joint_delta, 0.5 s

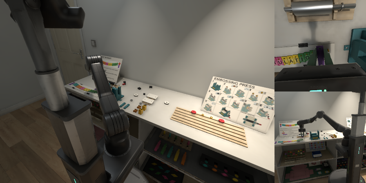R joints -60 64 38 0 77 59, 475 580 62, 0 0 -100, 1 -100 0, 21. Torso joints 401. Base. Camera -312 -354 654, 75 45 -49, 52 -86 1

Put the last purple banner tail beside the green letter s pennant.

R494456611500434510479 B500500500
